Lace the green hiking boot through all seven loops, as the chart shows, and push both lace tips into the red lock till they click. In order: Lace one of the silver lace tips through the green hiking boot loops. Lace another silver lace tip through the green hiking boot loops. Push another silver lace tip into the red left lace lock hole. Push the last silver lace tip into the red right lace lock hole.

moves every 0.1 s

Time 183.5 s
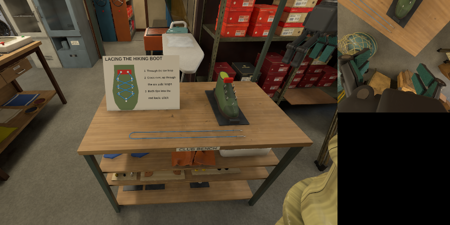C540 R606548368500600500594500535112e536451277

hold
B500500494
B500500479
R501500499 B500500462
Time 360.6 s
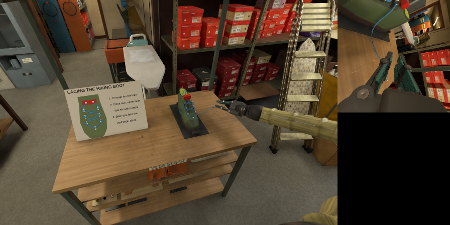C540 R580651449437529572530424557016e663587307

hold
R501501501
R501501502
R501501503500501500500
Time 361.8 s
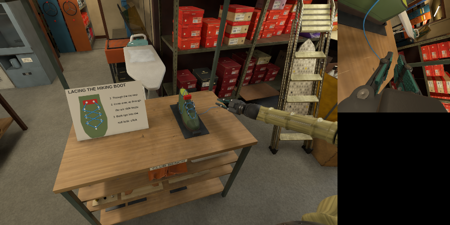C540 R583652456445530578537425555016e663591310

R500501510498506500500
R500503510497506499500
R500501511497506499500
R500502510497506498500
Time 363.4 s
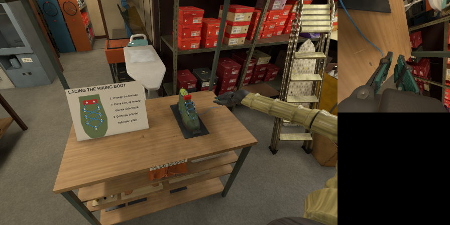C540 R584657470473562574537436567016e653593325

R504497498490498491500
R507495497491497492500e496493507
R508493496490496492500e496490507
R507491495490495492500e495489509
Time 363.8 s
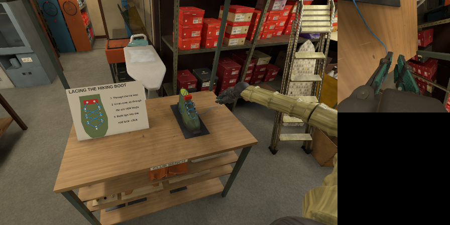C540 R588655470480576562525443578016e653590329

R505491493490494492500e495491508
R505490492490494493500e496492506
R505488491489493494500e496489506
R504487490489493494500e496488506
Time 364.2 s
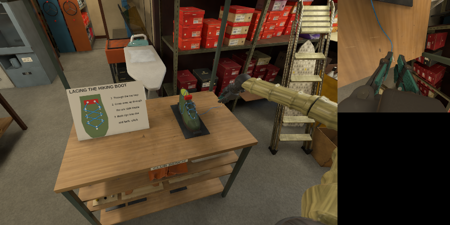C540 R590652467483585550513452587016e652586332

R503485489490492495500e496490506
R501483487490491496500e497491504
R501482486490491497500e497488505
R500481487490491497500e496488506
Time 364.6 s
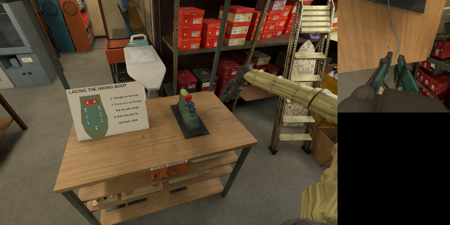C540 R591646462483592534499465594016e650581333

R500481486491491497500e497489506
R499480486491491498500e497491504
R499479485491491499500
R499480486492490499500
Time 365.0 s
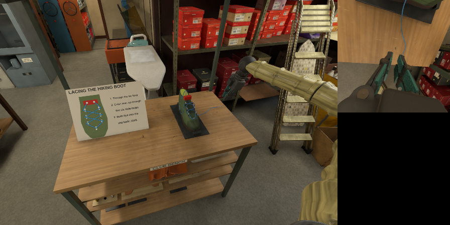C540 R591637455482597518483480596016e648577334

R499480486493490500500e497489502
R499480486493491500500e498485501
R500480487493492500500
R499481488494492501500
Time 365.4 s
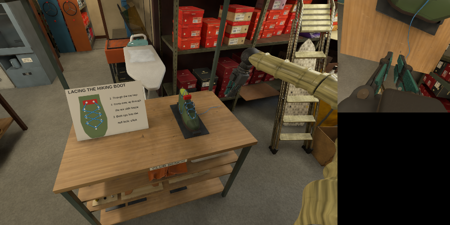C540 R591629450481598507471488595016e646572335

R499483488494492501500
R500484489495493501500e498491502
R500485490495494501500
R500486491496494501500
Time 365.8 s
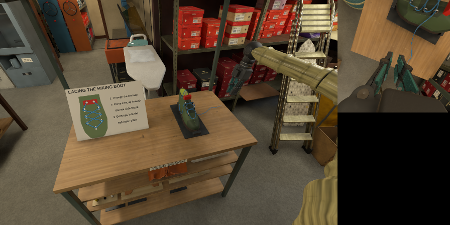C540 R592621445479598496460495592016e646569335

R500489492496494501500
R500489493497495501500
R500490494498496501500
R501492494498497501500e500496500
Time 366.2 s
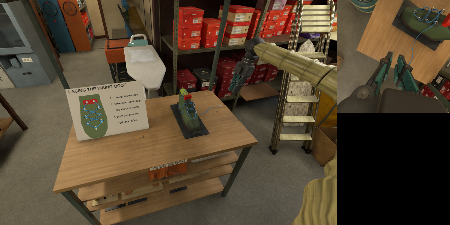C540 R593616442478597490453498588016e647567335

R501495496498498500500e499494500
R500497498499499500500
R499498499499499500500
hold
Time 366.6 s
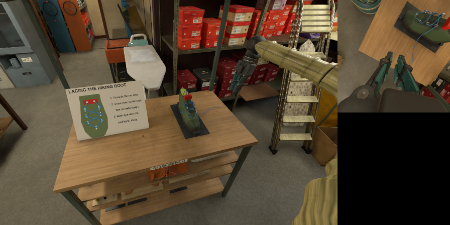C540 R593615441477597487451500587016e647565335

hold
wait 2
R500499499
R500499498
hold
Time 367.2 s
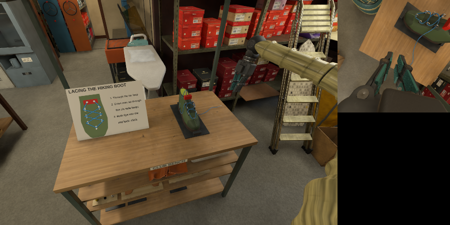C540 R593615441478597487451500587016e647565335

hold
hold
R497505504500500500503
R496511509
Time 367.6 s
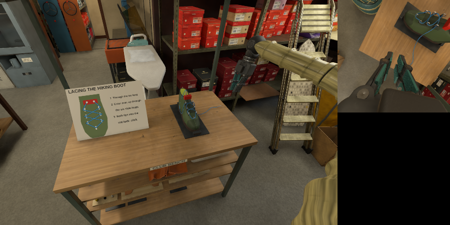C540 R593615441477597487451500587016e646565336

R495520516
R494528522
R493533526501500500500
R493535529
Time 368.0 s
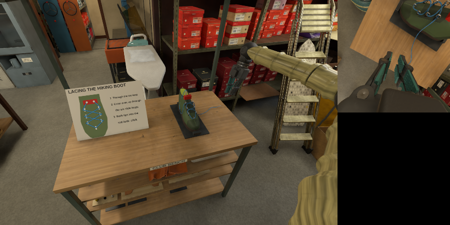C540 R591627451477596487451500587019e639566343

R493536530e475513524
R492537530
R492537530
R493536529
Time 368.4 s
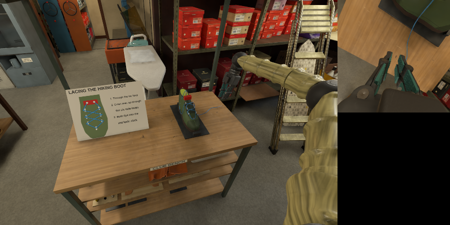C540 R588643464477596486451500587019e626572355

R493536529
R494536527
R495534523
R497531516e474521513
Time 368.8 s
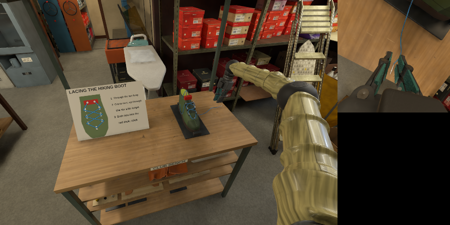C540 R587658476477596487451500587019e611580366

R499527508e484519508
R501524503e492515503
R501517501
R499510500
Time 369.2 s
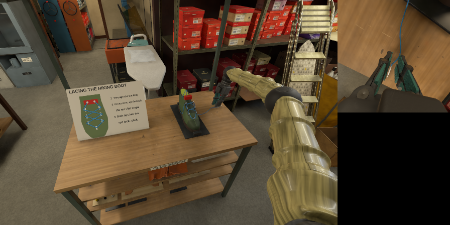C540 R586669478477597487451500587019e606586368

R498503499
hold
hold
hold
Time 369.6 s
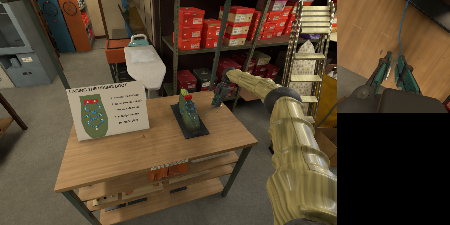C540 R586670478477597488451500587019e606587368

R500500500
R501500499
R503501500500502500497
R508504503500505500500
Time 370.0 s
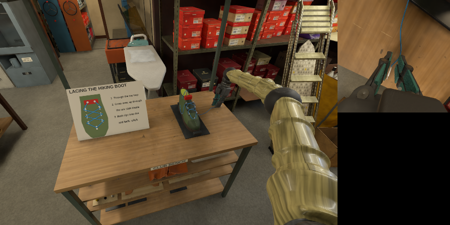C540 R587670478477597488452500588017e606587368

R507505505500505500500
R503502503500503500500
hold
hold
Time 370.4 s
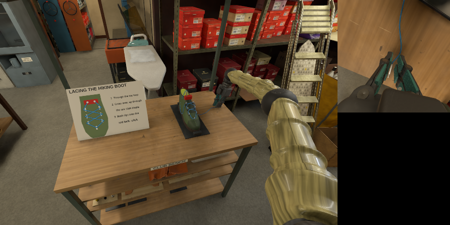C540 R589672480476597489457500590016e604588369

hold
hold
hold
hold
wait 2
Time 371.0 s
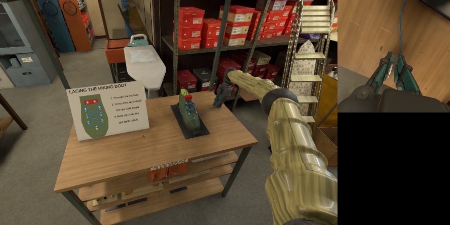C540 R589671480477597489456500590016e604588369

R499500500
R499502500
R499504499
R500505499
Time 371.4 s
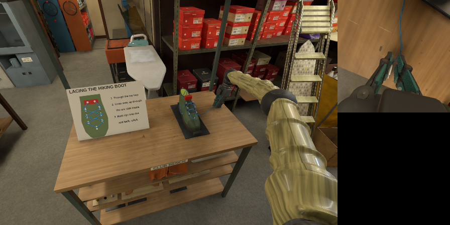C540 R589673480477597489456500590016e604589369

R500505499
R499504500
R500499499
hold
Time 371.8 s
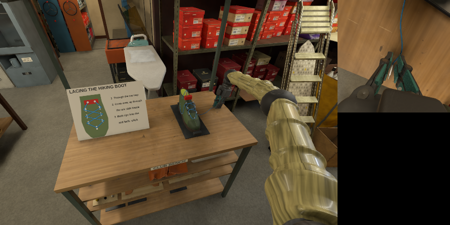C540 R589673480477597489456500590016e604589369

hold
hold
hold
hold
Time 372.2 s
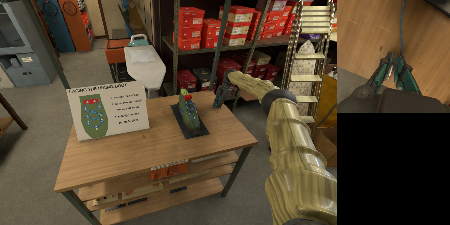C540 R589673480477597489456500590016e604589369

R500499500500500500484
R500500500
hold
hold
hold
